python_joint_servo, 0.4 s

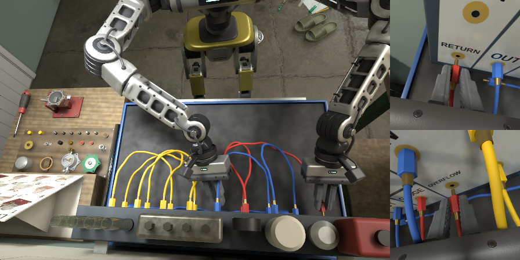R joints 104 18 -118 80 55 -42 -78, 660 -50 62, 76 16 -62, -8 -94 -34, 15. L joints 107 35 -122 78 68 -36 -123, 685 216 63, 74 -7 -67, -9 -100 0, 15. Torso joints 428. Base. Camera 735 -30 748, -38 -10 -92, 4 99 -12
right.servo_j([1.821, 0.320, -2.055, 1.402, 0.956, -0.729, -1.365])
right.gripper.move(0.015)
left.servo_j([1.860, 0.604, -2.123, 1.353, 1.180, -0.624, -2.147])
left.gripper.move(0.015)
torso.move(0.428)
base.move(0.000, 0.000, 0.000)

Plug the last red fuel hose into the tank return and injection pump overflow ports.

right.servo_j([1.800, 0.291, -2.053, 1.308, 1.009, -0.690, -1.438])
right.gripper.move(0.000)
left.servo_j([1.828, 0.558, -2.108, 1.252, 1.249, -0.606, -2.227])
left.gripper.move(0.000)
